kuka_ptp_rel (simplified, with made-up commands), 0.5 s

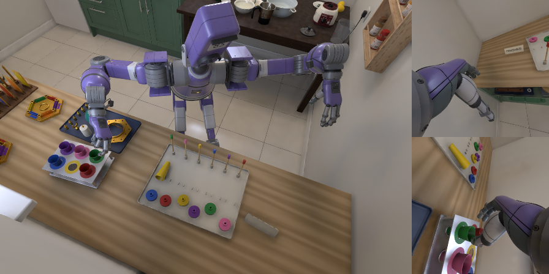R joints 146 126 -94 137 75 -58 -35, 368 -463 135, 35 -52 -78, 81 59 -2, 51, tips 15 14 124, 23 79 125, 6 80 126, -10 40 66. L joints 137 91 -55 107 93 -98 16, 412 440 300, 0 0 -100, -100 0 0, 96, tips 15 12 123, 21 -106 124, 4 -106 125, -13 -107 122. Torso joints 265. Base. Camera 904 -128 944, -55 13 -83, 15 99 5

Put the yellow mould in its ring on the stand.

R: PTP_REL {A1 -1.10, A2 -18.31, A3 4.18, A4 -9.13, A5 17.46, A6 -12.01, A7 8.23}
R: GRIP(50.8)
L: PTP_REL {A1 0.11, A2 -0.01, A3 0.10, A4 -0.04, A5 0.04, A6 -0.15, A7 -0.03}
